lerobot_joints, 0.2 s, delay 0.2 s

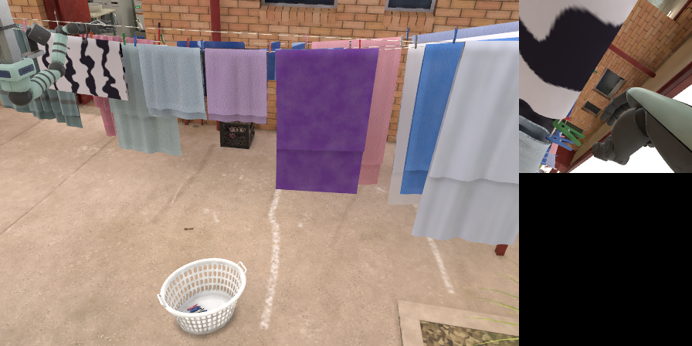R joints -5 89 63 73 -34 -143, 674 -217 1524, 10 -99 -9, 99 10 3, 39, tips 15 20 125, 23 74 125, 5 74 125, -11 41 66, -27 37 60. Torso joints 260. Base. Camera -1744 -1692 2068, 84 17 -52, 20 -98 1
{"j1.pos": -5.3, "j2.pos": 88.7, "j3.pos": 63.2, "j4.pos": 73.1, "j5.pos": -33.9, "j6.pos": -143.1, "grip.pos": 40, "thumb_x.pos": 14.8, "thumb_y.pos": 20.0, "thumb_z.pos": 124.6, "index_x.pos": 22.9, "index_y.pos": 73.6, "index_z.pos": 125.4, "middle_x.pos": 5.0, "middle_y.pos": 73.6, "middle_z.pos": 125.3, "ring_x.pos": -11.3, "ring_y.pos": 40.5, "ring_z.pos": 66.1, "little_x.pos": -27.0, "little_y.pos": 37.4, "little_z.pos": 59.6, "t1.pos": 259.8, "forward.pos": 0.0, "left.pos": 0.0, "turn_left.pos": 0.0}

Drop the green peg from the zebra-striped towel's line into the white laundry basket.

{"j1.pos": -5.4, "j2.pos": 89.4, "j3.pos": 61.0, "j4.pos": 72.6, "j5.pos": -33.7, "j6.pos": -142.4, "grip.pos": 40, "thumb_x.pos": 14.6, "thumb_y.pos": 20.0, "thumb_z.pos": 124.4, "index_x.pos": 23.1, "index_y.pos": 73.4, "index_z.pos": 125.8, "middle_x.pos": 5.0, "middle_y.pos": 73.6, "middle_z.pos": 125.3, "ring_x.pos": -11.3, "ring_y.pos": 40.7, "ring_z.pos": 66.2, "little_x.pos": -27.0, "little_y.pos": 37.1, "little_z.pos": 59.7, "t1.pos": 259.8, "forward.pos": 0.0, "left.pos": 0.0, "turn_left.pos": 0.0}
